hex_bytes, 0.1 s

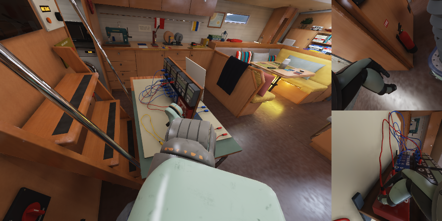R 147 509 538, 65 73 21, -31 0 95, 11, tips 13 22 104, 13 56 105, 6 36 60. L -193 878 -379, 0 100 0, 89 0 -46, 13, tips 13 -21 105, 13 -57 105, 5 -37 62. Base. Head -72 40. Camera 1416, 5 66 75, 100 -8 0

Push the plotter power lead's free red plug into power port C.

7FA7FB804800800800E05800800800800800800800800800800800800800800800D78800800800800800800800800800800800800800800
